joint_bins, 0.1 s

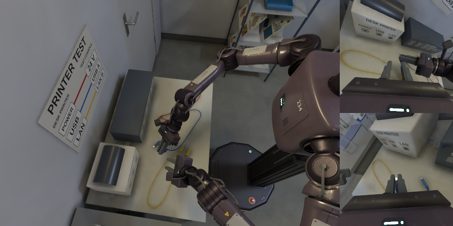R joints 57 18 -75 76 -36 -14 -88, 582 123 88, 34 66 -67, 59 -71 -39, 8. L joints 42 72 -54 120 -40 -19 -58, 528 198 169, 59 -38 -71, -7 -90 42, 26. Torso joints 809. Base. Camera 491 409 1027, 7 -47 -88, -99 -15 0

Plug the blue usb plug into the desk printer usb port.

123 128 132 131 133 126 136 1 128 128 128 128 128 128 128 59 128 128 128 128
